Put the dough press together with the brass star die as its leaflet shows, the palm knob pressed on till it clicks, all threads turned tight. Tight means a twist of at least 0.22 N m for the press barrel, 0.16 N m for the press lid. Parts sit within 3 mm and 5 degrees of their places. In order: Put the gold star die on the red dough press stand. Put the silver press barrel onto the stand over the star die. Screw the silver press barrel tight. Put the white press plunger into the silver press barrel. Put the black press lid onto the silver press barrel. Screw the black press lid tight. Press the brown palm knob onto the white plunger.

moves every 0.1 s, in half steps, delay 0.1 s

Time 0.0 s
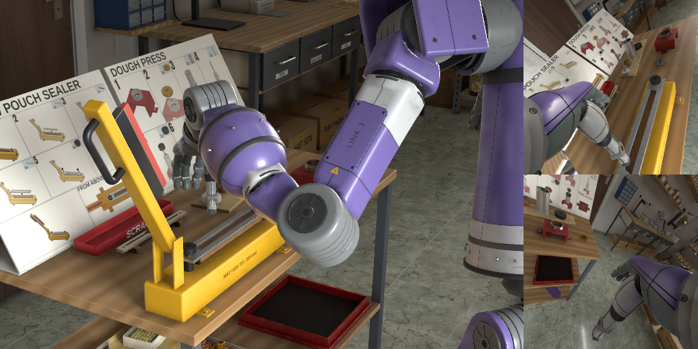C522 R617644671500600500465500594096t515488623i521606624m504606625r487607622e663645607 L474650599500600500535500406096t515512623i521394624m504394625r487393622e519627518

hold
B501499501
B503496505
B506491511
B510487516
B514483520
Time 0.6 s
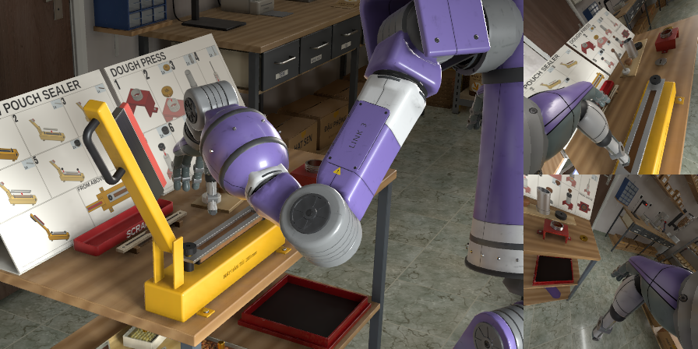C522 R616644672500600500463500593096t515488623i521606624m504606625r487607622e663645610 L474650598500600500536500407096t515512623i521394624m504394625r487393622e521627519

B517479525
B519476530
B522473534
B524470536
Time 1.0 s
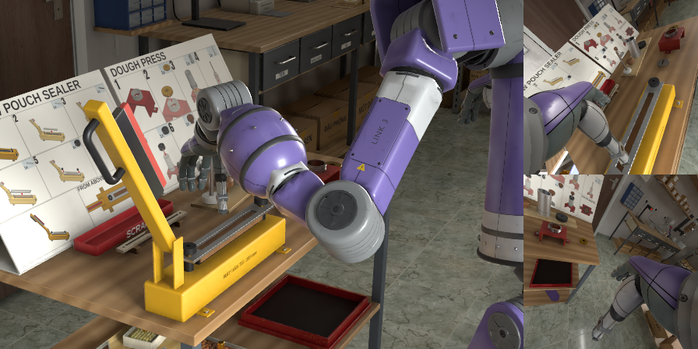C522 R614644683500600500456500590096t515488623i521606624m504606625r487607622e666645624 L478650599500600500543500410096t515512623i521394624m504394625r487393622e530627522

B526468539
B527467542
B529465545
B530464545
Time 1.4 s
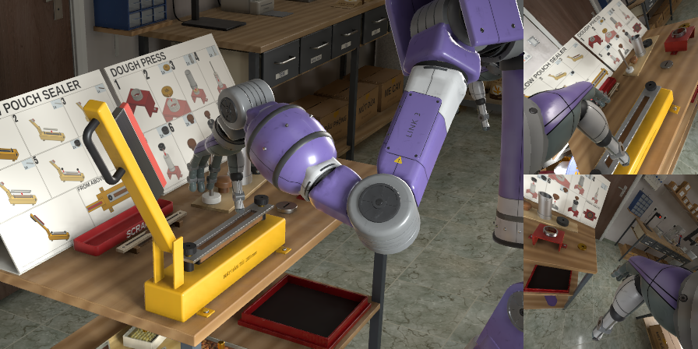C522 R609644699500600500446500584096t515488623i521606624m504606625r487607622e667645646 L484650599500600500553500416096t515512623i521394624m504394625r487393622e545627529

B530463545
B530463545
B530464546
B529465544
